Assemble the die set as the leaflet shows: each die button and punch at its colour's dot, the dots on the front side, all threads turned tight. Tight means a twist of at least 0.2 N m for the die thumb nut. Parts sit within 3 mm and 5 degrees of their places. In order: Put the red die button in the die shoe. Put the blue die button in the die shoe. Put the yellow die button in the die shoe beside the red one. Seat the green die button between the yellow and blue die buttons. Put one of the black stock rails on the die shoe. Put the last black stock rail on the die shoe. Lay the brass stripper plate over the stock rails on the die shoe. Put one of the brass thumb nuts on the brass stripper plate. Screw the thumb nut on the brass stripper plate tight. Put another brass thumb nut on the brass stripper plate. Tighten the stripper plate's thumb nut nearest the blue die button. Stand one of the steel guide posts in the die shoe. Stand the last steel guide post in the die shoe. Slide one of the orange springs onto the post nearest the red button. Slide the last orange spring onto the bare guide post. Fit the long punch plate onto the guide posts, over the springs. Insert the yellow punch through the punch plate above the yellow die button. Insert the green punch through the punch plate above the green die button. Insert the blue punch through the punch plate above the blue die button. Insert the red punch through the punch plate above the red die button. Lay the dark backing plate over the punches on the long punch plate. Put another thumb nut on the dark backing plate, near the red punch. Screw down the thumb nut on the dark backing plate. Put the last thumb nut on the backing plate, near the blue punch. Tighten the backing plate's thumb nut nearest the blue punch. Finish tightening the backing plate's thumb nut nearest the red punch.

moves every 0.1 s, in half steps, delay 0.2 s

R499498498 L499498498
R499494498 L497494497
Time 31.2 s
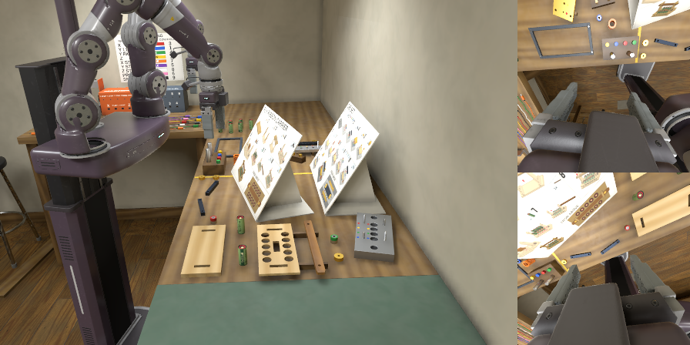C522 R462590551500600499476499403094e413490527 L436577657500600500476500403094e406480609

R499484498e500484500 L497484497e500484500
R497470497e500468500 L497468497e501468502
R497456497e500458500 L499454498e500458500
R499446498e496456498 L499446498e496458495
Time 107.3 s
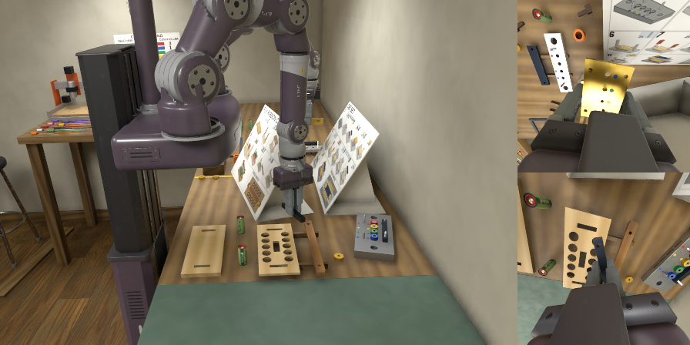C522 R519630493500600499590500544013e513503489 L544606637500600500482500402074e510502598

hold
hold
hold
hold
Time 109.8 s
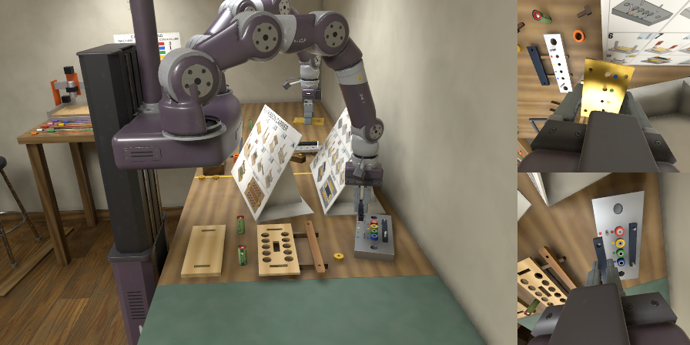C522 R567634498499600500597501477013e534518482 L545606637500600500482500402074e510502598

R499510498
hold
R499500498
hold
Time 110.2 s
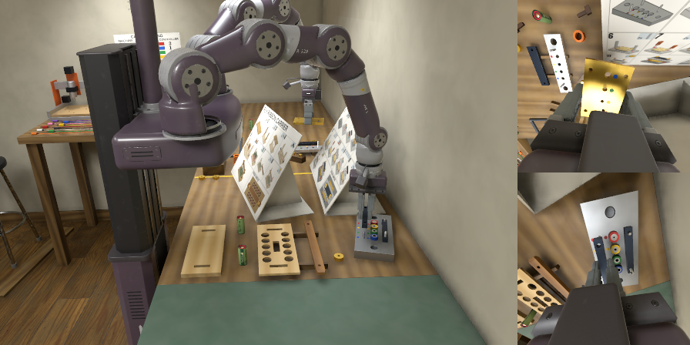C522 R569638498500600500597500475013e534521483 L544606637500600500482500402074e510502598

hold
R496496498
hold
hold
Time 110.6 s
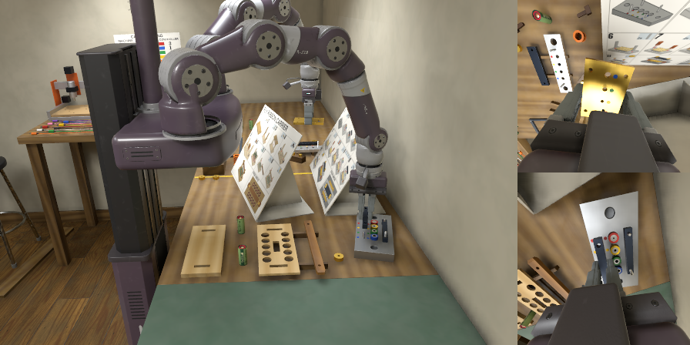C522 R569638498500600500597500475013e534522483 L545606637500600500482500402074e510502598

hold
R497500497
R497504497
R496508498
R496510498500500500500
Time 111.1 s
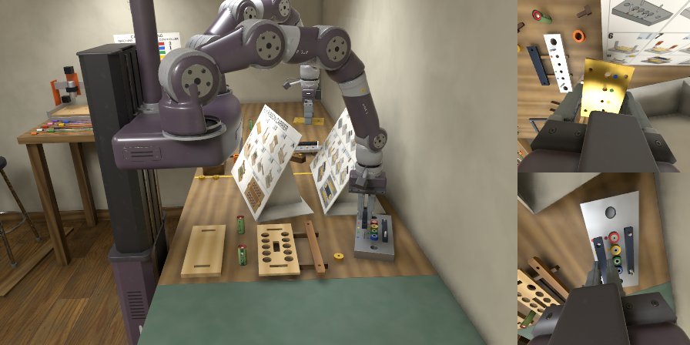C522 R569639498500600500597500475013e534522483 L544606637500600500482500402074e510502598

R496510495
R497508497
R497508497
R497508497
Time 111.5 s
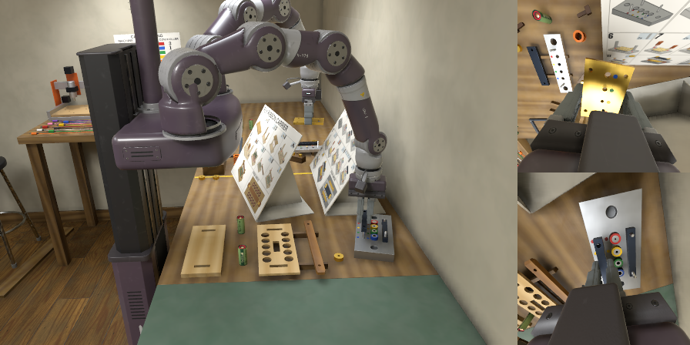C522 R568642498500600500597500475013e535525483 L544606637500600500482500402074e510502598

R497508497
R496508498
R497508497
R497508497
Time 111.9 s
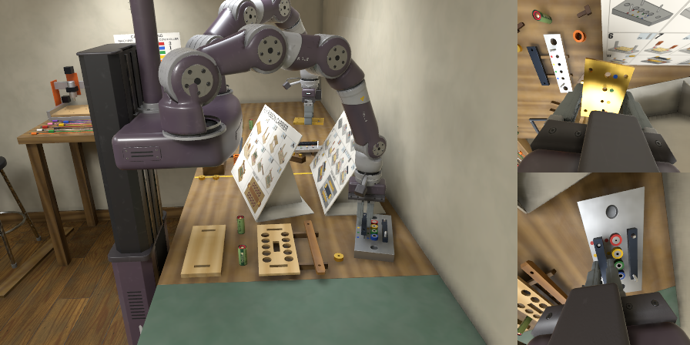C522 R568644498500600500597500476013e535527483 L544606637500600500482500402074e510502598

R497508497
R497508497
R497510497
R497508497
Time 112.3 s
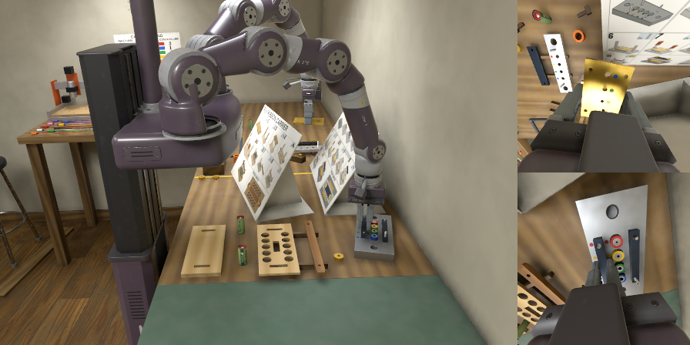C522 R568647498500600500597500475013e535529483 L544606637500600500482500402074e510502598

hold
hold
R497498497
hold
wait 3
